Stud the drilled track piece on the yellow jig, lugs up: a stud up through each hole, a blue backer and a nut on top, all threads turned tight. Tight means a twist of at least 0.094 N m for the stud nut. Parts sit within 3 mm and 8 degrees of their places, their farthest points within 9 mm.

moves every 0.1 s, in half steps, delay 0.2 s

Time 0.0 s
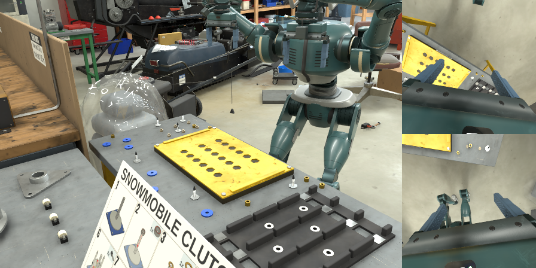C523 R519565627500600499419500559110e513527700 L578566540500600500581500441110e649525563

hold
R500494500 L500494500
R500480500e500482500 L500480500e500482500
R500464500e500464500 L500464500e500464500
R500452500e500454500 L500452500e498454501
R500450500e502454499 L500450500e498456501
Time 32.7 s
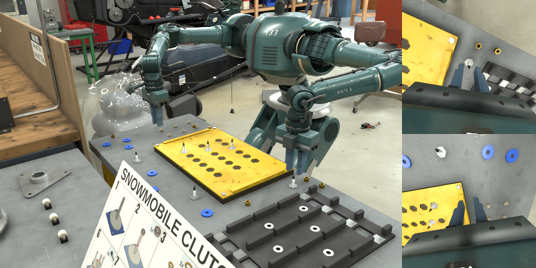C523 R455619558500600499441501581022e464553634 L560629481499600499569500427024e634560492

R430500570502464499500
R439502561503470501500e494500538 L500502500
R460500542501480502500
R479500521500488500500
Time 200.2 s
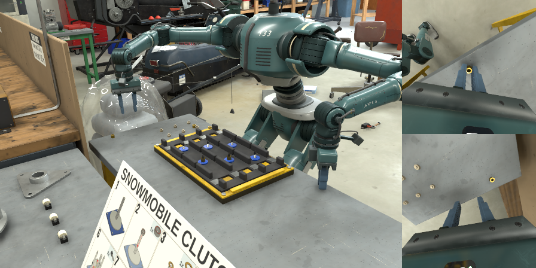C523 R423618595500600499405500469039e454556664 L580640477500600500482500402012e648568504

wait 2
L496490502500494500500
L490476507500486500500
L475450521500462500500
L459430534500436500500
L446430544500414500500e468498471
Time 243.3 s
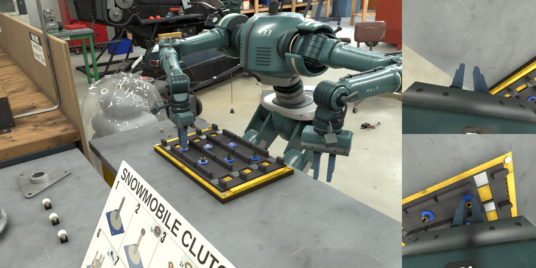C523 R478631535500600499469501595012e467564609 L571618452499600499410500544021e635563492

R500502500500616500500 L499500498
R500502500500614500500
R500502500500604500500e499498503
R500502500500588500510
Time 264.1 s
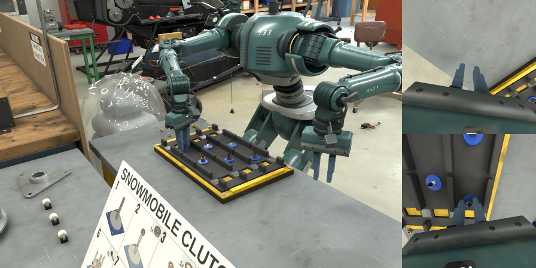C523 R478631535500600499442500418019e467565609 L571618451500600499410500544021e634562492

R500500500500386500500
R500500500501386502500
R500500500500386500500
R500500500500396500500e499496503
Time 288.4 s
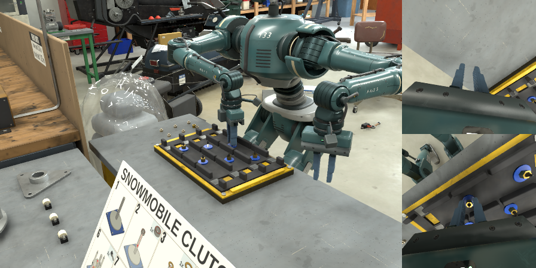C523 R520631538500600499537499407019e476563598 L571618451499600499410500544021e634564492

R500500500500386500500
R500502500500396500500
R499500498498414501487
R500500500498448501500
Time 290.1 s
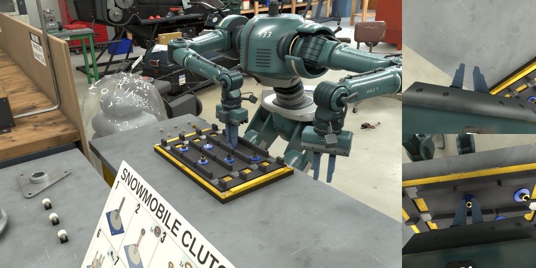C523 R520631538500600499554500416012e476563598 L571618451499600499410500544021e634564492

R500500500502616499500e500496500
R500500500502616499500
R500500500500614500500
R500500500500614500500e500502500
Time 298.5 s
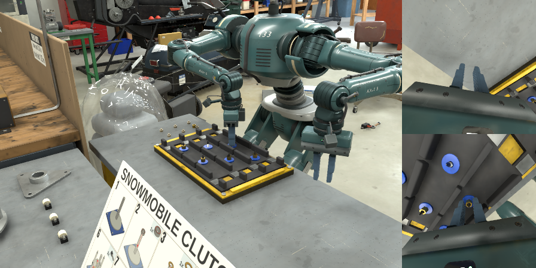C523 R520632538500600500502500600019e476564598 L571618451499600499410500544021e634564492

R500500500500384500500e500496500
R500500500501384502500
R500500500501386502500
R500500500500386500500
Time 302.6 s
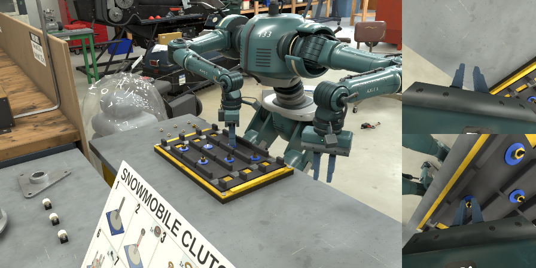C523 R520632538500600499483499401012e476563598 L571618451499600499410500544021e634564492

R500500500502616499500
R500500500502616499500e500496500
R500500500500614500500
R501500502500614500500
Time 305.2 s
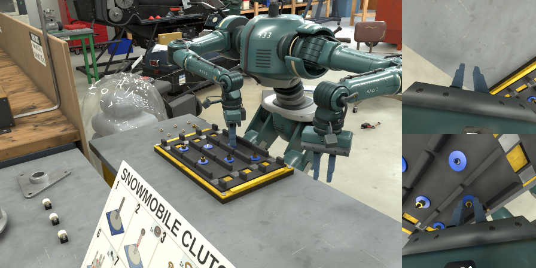C523 R520631538500600499496501600021e476564598 L571618451499600499410500544021e634564492

R476474543500464500500
R464490567502444499500
R454498583502428499500e446488571
R452500593500422500500e446486582
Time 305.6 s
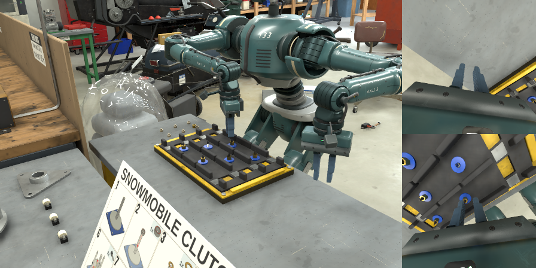C523 R518624543500600499483501598021e472560602 L571618451499600499410500544021e634564492

R451502595501420502500
R449502596501418502500
R448500594502416499500
R449500596502418499500
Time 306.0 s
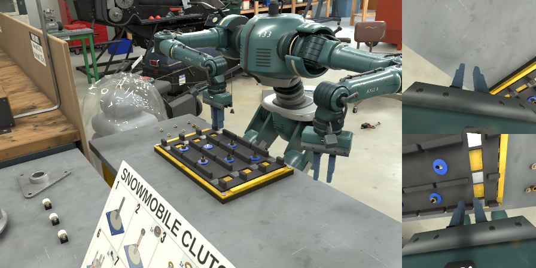C523 R508624561500600499434501575021e461558619 L571619451499600499410500544021e634564492

R449500596502418499500
R450500593500418500500e486488613
R449506592501418502500
R454514587501424502500
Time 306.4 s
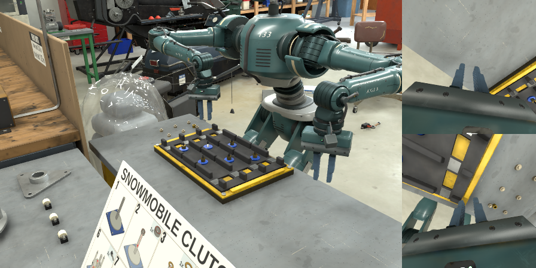C523 R498624579500600499405501532021e454557643 L571618451499600499410500544021e634564492

R464534569502440499500
R477552544502460499500
R488550521501480502500
R496538506501492502500
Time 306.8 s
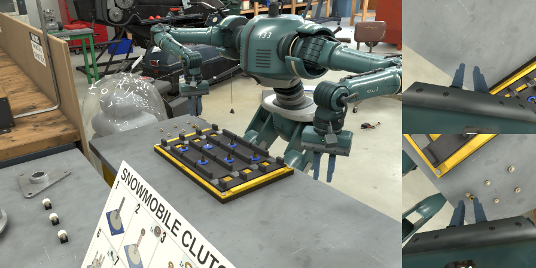C523 R487627599500600499404500472021e454558665 L571618451499600499410500544021e634564492

R498522501
R500510500500500500500
hold
hold
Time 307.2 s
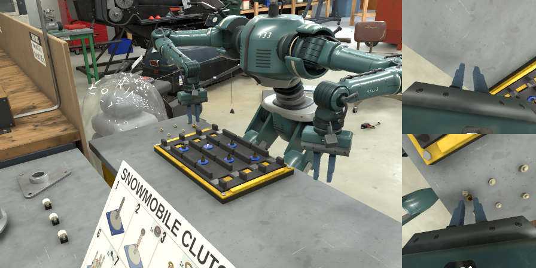C523 R486636602500600500407500463021e454562668 L571618451499600499410500544021e635564492

hold
R499500498
R499502498
R499506498
R499512498
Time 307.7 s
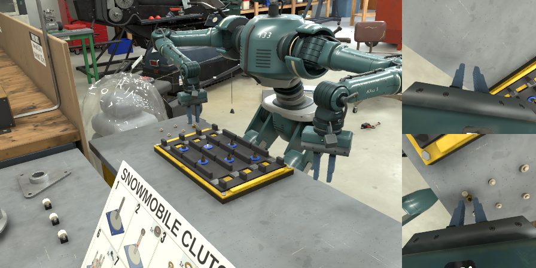C523 R486636602500600500407500463021e454562668 L571618451499600499410500544021e634564492

R497516499
R498518501
R500514500
R500508500
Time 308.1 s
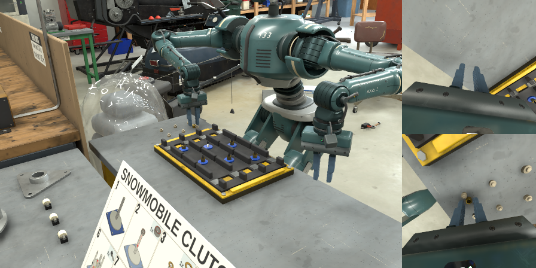C523 R485639602500600500407500463021e454564667 L571618451499600499410500544021e634564492

R500504500
hold
hold
R500500500500500500479
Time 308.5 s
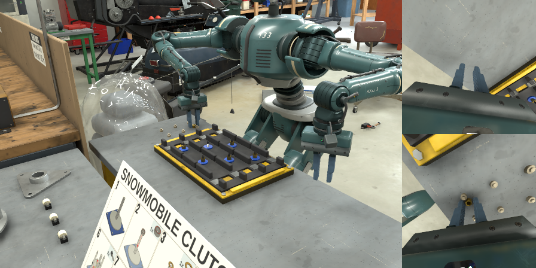C523 R486641602500600500407500463021e454565667 L571618451499600499410500544021e634564492

hold
hold
hold
hold
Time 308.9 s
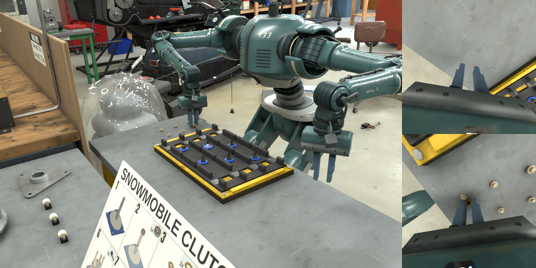C523 R486641602500600500407500463012e454565667 L571618451499600499410500544021e634564492

hold
R500488500e500490500
R501474497498496501500e500480500
R502450486498484501500e497468490
R505430473500466500500
R509430451500438500500
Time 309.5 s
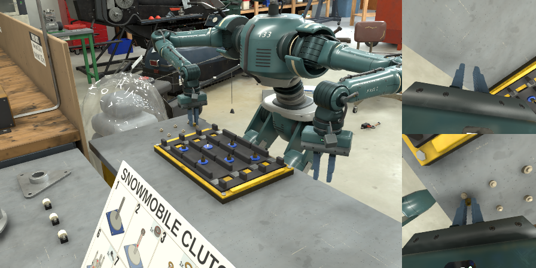C523 R486638602500600499407499462012e454563667 L571618451499600499410500544021e634564492

R514446433501414502500
R517470421501402502500
R516488419500398500500e504490411
R516498419500398500500e506498417
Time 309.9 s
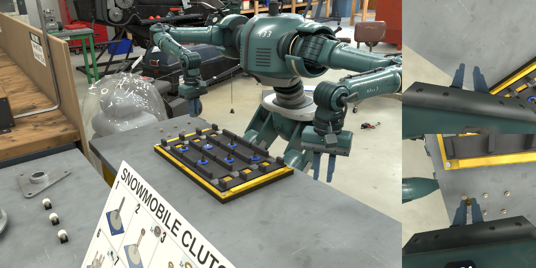C523 R488625592500600499431499428012e453555658 L571618451499600499410500544021e634563492

R516500419500398500500e512500416
R516500419498396501500e518502418
R516500419498396501500e520504423
R516498419498396501500e521506430
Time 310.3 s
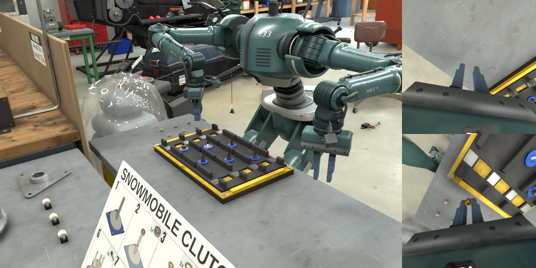C523 R491623577500600500488500401012e454554639 L571618451499600499410500544021e634564492

R516500419500396500500e526508430
R516502419500396500500e530512430
R516500419500396500500e534510432
R517498421498398501500e538508432
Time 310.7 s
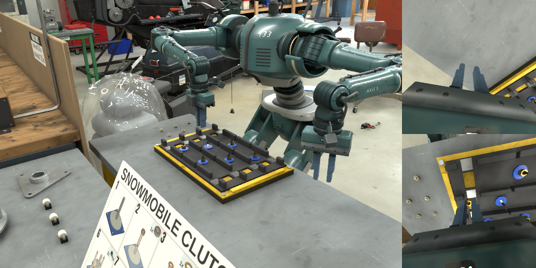C523 R494623558500600500567500426012e459555623 L571618451499600499410500544021e634564492

R515500426498404501500e539508439
R511500441498424501500
R507500459498446501500
R504502480500472500500
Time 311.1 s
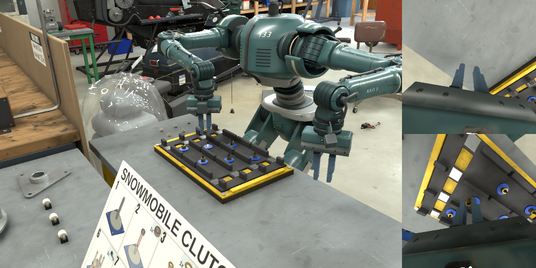C523 R498623543500600500598500481012e467557609 L571618451499600499410500544021e634564492

R501506493500490500500
R500506500
R500506500
hold
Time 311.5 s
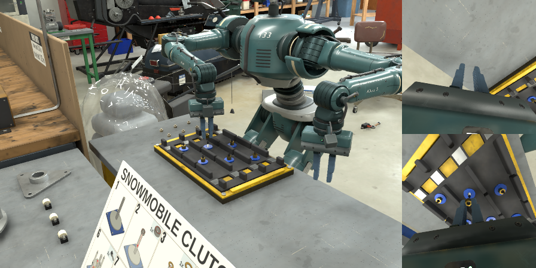C523 R499623536500600500599500514012e470559605 L571618451499600499410500544021e634564492

hold
hold
R501500502
R503502501
R503506501
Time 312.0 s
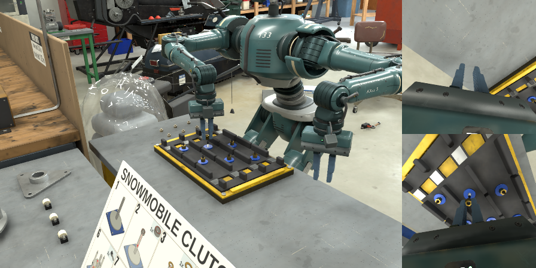C523 R499624535500600499599501514012e470559605 L571618451499600499410500544021e634564492

R503512501
R502518499
R500522500
R500522500
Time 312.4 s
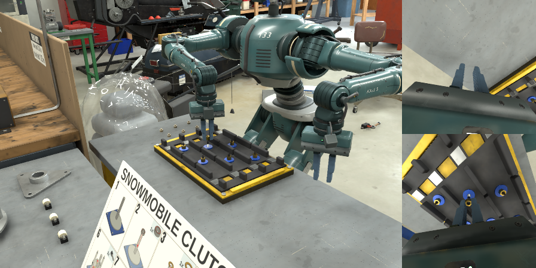C523 R499626536500600499599501514012e470560604 L571618451499600499410500544021e634564492

R500522500
R500514500
R500508500500506500500
R499504498499536498500
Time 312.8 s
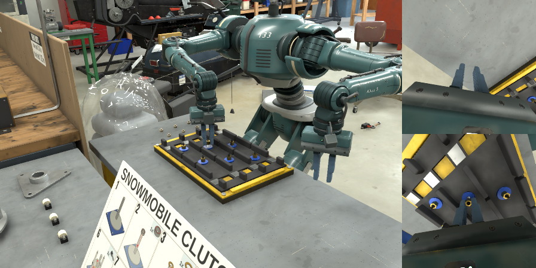C523 R500630536500600499599500514012e471563604 L571618451499600499410500544021e634564492

R497504499499570498500e501496497
R497504499500596500500
R496504502500608500500
R496504502500614500500
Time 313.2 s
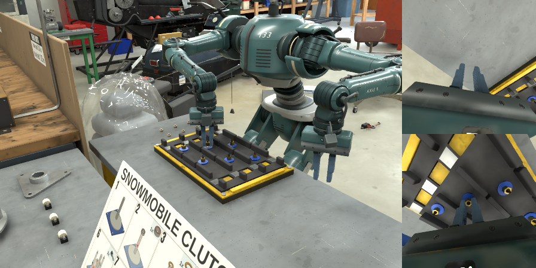C523 R499631536500600500599500489012e471563604 L571618451499600499410500544021e634564492

R496504502500616500500e496498506
R497504504500616500500
R499504503500616500500
R500504504500618500500e498498501
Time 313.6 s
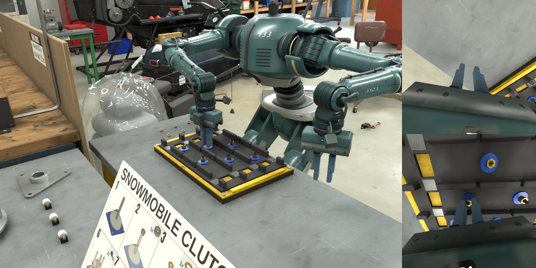C523 R499631536500600500569500428012e470563605 L571618451499600499410500544021e634564492

R500504504500616500500
R502504504500616500500
R502504504500616500500e497496504
R504504503500616500500
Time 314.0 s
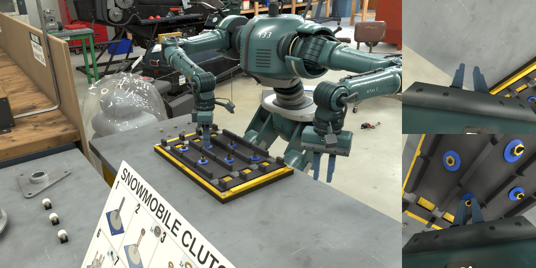C523 R498631537500600500483500402012e470562605 L571618451499600499410500544021e634564492

R504504503500616500500
R503504501499616498500e501498497
R504504500499616498500
R504502500500616500500
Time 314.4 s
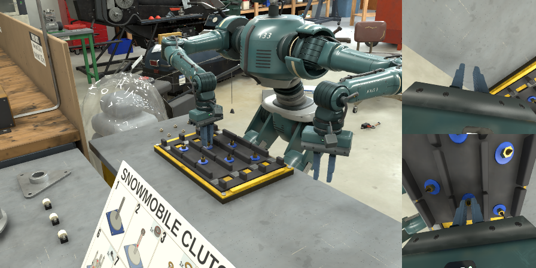C523 R499631538500600500421500438012e470562605 L571618451499600499410500544021e634565492

R504502500500616500500
R504502498500616500500e501496497
R504502498500616500500
R503502496500616500500
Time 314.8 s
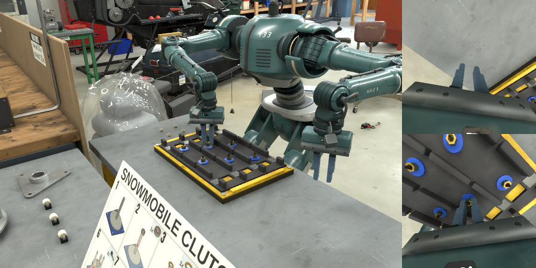C523 R500631538500600500404500527012e470562605 L571618451499600499410500544021e634564492

R503502496499614498500e502498495
R502502495499614498500
R502502495500614500500
R500502496500614500500
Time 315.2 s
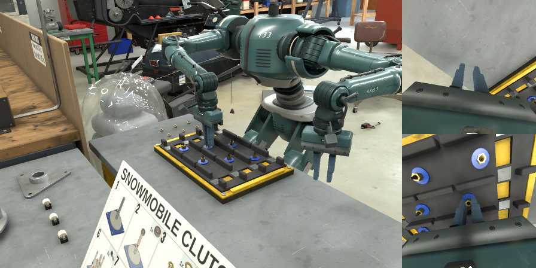C523 R500631537500600500456500590012e470561604 L571618451499600499410500544021e634564492

R500502496498614501500e501496497
R498502496500606500500
R498502496500588500510
R499502498500552500507
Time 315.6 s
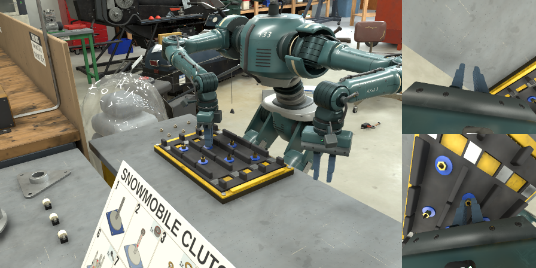C523 R500631536500600500536500593012e471561604 L571618451499600499410500544021e634564492

R499502498498512501500
R500500500500468500500e499498498
R498500501500432500500
R498498501500406500500
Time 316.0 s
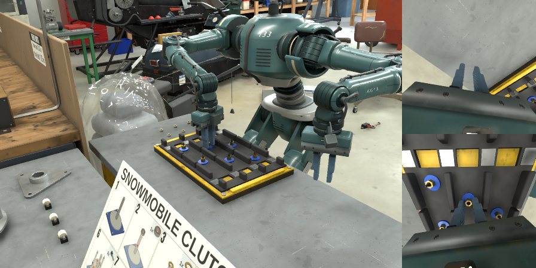C523 R500631536500600500570500571019e471561604 L571618451499600499410500544021e634564492

R498498501500392500500e498498501
R500500500500386500500
R500500500500384500500
R499500498500384500500e500502500
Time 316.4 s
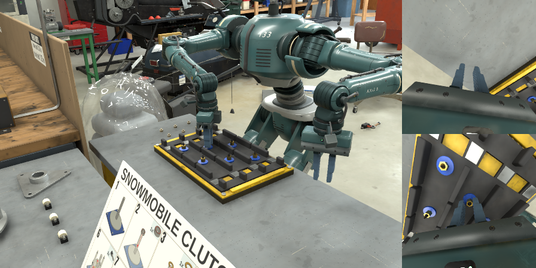C523 R500631536500600500526500597019e471561604 L571618451499600499410500544021e634564492

R499500498500386500500
R499500498500386500500
R500500500500384500500e497498504
R500500500500384500500
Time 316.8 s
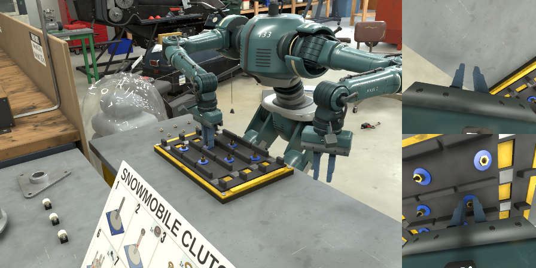C523 R500631536500600500437500578019e471561604 L571618451499600499410500544021e634564492

R500498500500386500500
R500498500500386500500e500502500
R501500502500384500500
R500502500500384500500
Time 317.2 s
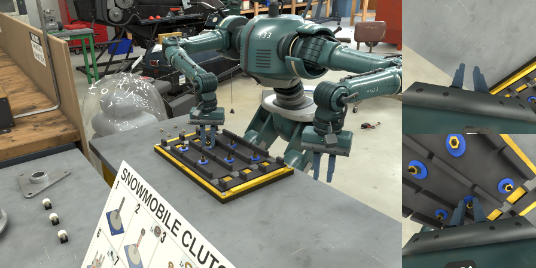C523 R500631536500600500400500506019e471562604 L571618451499600499410500544021e634564492

R498502501500386500500e497500504
R498500501500386500500
R498498501500386500500
R500498500500384500500e500498500
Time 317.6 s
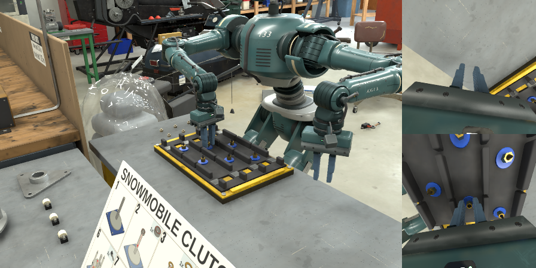C523 R500631536500600500429500430019e471562604 L571618451499600499410500544021e634564492

R500500500500384500500
R500500500500386500500
R498500501500386500500e500500500
R498500501498386501500
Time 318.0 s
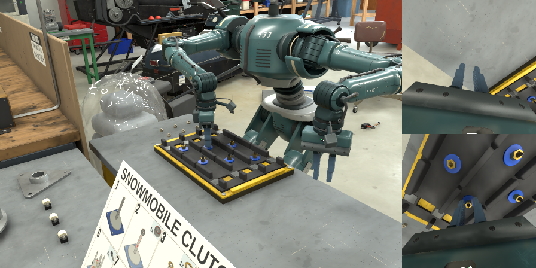C523 R500631536500600500505500400019e470562605 L571618451499600499410500544021e634564492

R500500500498388501500
R501502502500396500500
R500500500500412500487e501496497
R500500500500446500500
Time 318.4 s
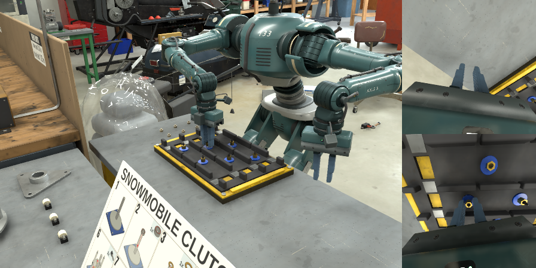C523 R499631537500600499576500435019e470563605 L571618451499600499410500544021e634563492

R500498500500478500500
hold
hold
hold
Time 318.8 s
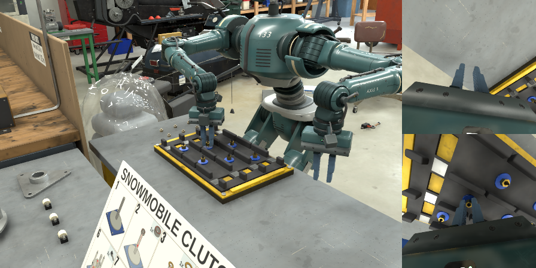C523 R499631537500600500596500473014e470562605 L571618451499600499410500544021e634564492

hold
R500498500500536500500
R500498500500574500500
R500498500500598500500
R500498500500608500500e500496500
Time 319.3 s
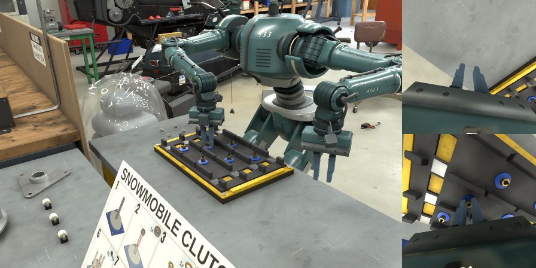C523 R499631537500600500596500471013e470562605 L571618451499600499410500544021e634564492

R500498500500614500500
R500498500500616500500e500494500
R500498500500614500500
R502498499500614500500
